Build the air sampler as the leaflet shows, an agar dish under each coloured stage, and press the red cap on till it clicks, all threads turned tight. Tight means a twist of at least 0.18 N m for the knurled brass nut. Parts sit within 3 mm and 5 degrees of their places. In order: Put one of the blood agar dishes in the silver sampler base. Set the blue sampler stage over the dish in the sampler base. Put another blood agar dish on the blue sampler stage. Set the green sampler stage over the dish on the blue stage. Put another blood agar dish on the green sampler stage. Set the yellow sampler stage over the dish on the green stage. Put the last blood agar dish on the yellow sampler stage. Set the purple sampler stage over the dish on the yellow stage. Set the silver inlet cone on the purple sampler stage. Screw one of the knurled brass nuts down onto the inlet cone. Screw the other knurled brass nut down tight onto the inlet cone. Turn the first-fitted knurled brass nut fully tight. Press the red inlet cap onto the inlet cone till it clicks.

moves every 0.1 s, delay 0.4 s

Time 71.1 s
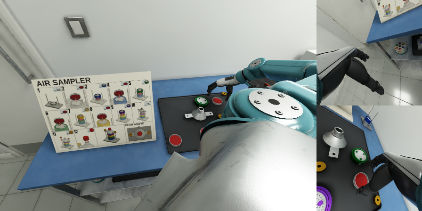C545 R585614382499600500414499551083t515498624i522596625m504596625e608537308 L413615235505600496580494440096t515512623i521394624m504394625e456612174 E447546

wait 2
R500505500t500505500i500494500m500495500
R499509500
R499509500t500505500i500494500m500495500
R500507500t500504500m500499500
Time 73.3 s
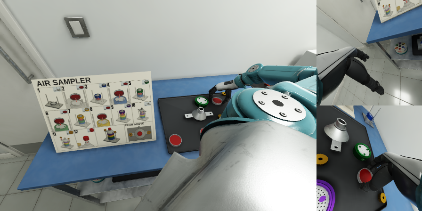C545 R586620382500600500414500551052t515512625i521579625m504578625e607541309 L413615235505600496580494440096t515512623i521394624m504394625e456612174 E447546

R500499500t501511499i500492499m500495500
R499490500m500495499
R496480501
R483470502
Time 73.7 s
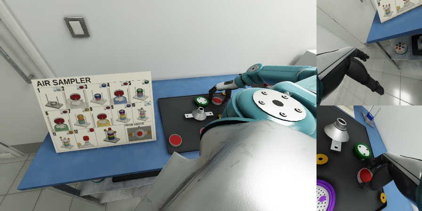C545 R586620381500600500414500551049t515514625i521578626m504578625e607541309 L413615235505600496580494440096t515512623i521394624m504394625e456612174 E447546

R470466503
R460467505
R454471506e494476508
R450475506
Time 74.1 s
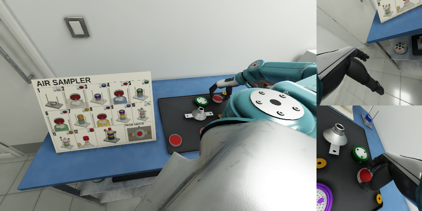C545 R585614382500600500414500551049t515514625i521577626m504577625e608538308 L413615235505600496580494440096t515512623i521394624m504394625e456612174 E447546

R448478506
R448479506
R448480506
R448481506
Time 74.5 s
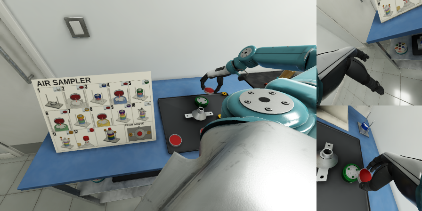C545 R567601384500600500414500551049t515514625i521577626m504577625e606528309 L413615235505600496580494440096t515512623i521394624m504394625e456612174 E447546

R447483506
R447484506
R447485507
R446486507
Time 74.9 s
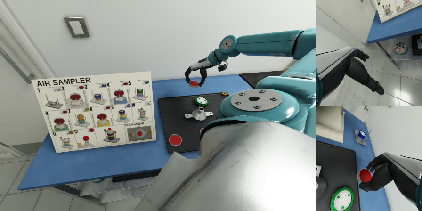C545 R545592386500600500414500551049t515514625i521577626m504577625e601522316 L413615235505600496580494440096t515512623i521394624m504394625e456612174 E447546

R446487507
R445489506
R445491506
R445493507
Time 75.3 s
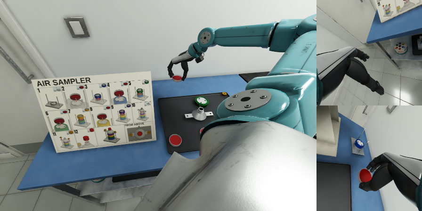C545 R522585389500600500414500550049t515514625i521577626m504577625e594522327 L413615235505600496580494440096t515512623i521394624m504394625e456612174 E447546

R445495507
R444496507
R444498506
R444499506
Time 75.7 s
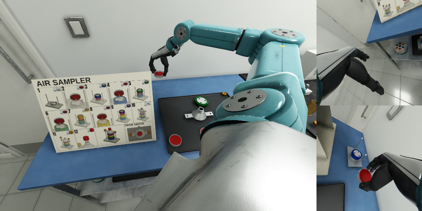C545 R498581391500600500414500551049t515514625i521577626m504577625e582533340 L413615235505600496580494440096t515512623i521394624m504394625e456612174 E447546

R446502506
R454505505
R465508503
R480508502
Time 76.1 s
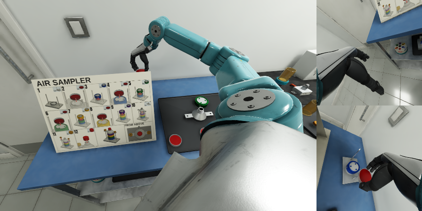C545 R474579394500600499414500551049t515514625i521577626m504577625e560548349 L413615235505600496580494440096t515512623i521394624m504394625e456612174 E447546

R491508501
R497505501
hold
hold
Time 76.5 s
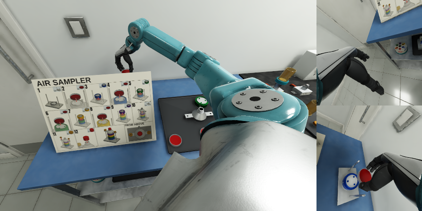C545 R457581396500600500414500551049t515514625i521577626m504577625e539553352 L413615235505600496580494440096t515512623i521394624m504394625e456612174 E447546

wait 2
R501509500
R500520500
R500528500e505507498
R500532500
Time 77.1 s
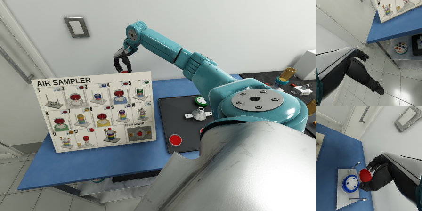C545 R455583396500600500414500551049t515514625i521577626m504577625e537554352 L413615235505600496580494440096t515512623i521394624m504394625e456612174 E447546

R500534500
R500534499
R500527500
R500519500
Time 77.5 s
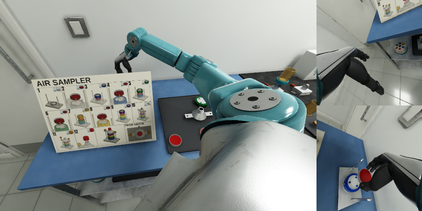C545 R455590396500600500414500551049t515514625i521577626m504577625e538556351 L413615235505600496580494440096t515512623i521394624m504394625e456612174 E447546

R500512500
R500508500
hold
hold
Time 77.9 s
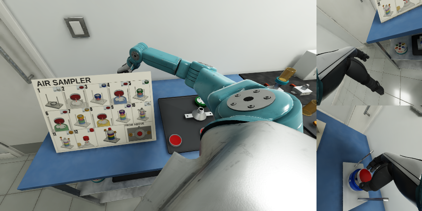C545 R455604396500600500414500551049t515514625i521577626m504577625e539561350 L413615235505600496580494440096t515512623i521394624m504394625e456612174 E447546

hold
hold
hold
Rt500506500i499496500m500498500
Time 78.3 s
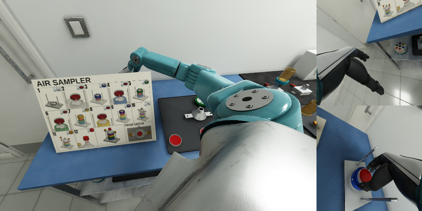C545 R455608396500600500414500551050t515513625i521578626m504577625e539563349 L413615235505600496580494440096t515512623i521394624m504394625e456612174 E447546

Rt500499500i500499500m500499500
Ri500501500m500501500
Rt500499500i500502500m500502500
Rt500499500i500503500m500503500
Rt500498500i500503500m500503500
Rt500493500i500508500m500509500
R500500500t500488500i500513500m500513500
Rt500487500i500514500m500515500
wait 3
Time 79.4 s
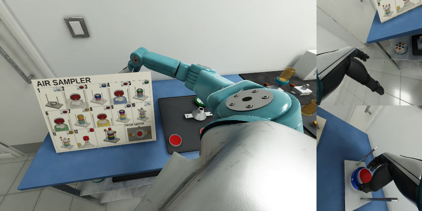C545 R455608396500600500414500551063t515507625i521585626m504585625e539563349 L413615235505600496580494440096t515512623i521394624m504394625e456612174 E447546

R500495500
R500486500
R501477500
R502471499
R510467498500501500500
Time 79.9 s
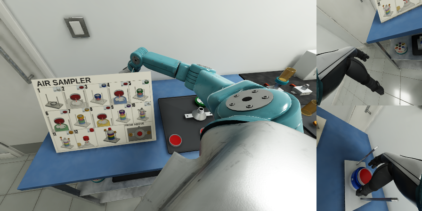C545 R455608396500600500414500551086t515496625i521597626m504598625e539563349 L413615235505600496580494440096t515512623i521394624m504394625e456612174 E447546

R524465496500502500500
R536467494500503500500
R544473492500505499500
R548480491499507499500
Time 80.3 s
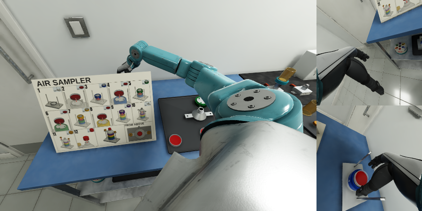C545 R455599396500600500414500551087t515496625i521597626m504598625e539560350 L413615235505600496580494440096t515512623i521394624m504394625e456612174 E447546

R550484492499508500500
R551487492499508500500
R552490491500507500500
R552495490500507500500
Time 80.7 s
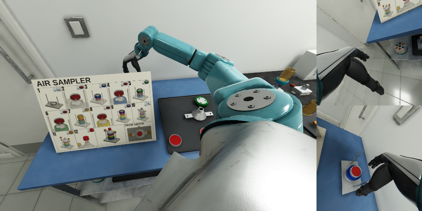C545 R469585394500600501416500555087t515496625i521597626m504598625e553553350 L413615235505600496580494440096t515512623i521394624m504394625e456612174 E447546

R552500490499507500500e539453470
R552504492499508500500e533459467
R553508492499508500500e527463466
R552513492500508500500e523470467
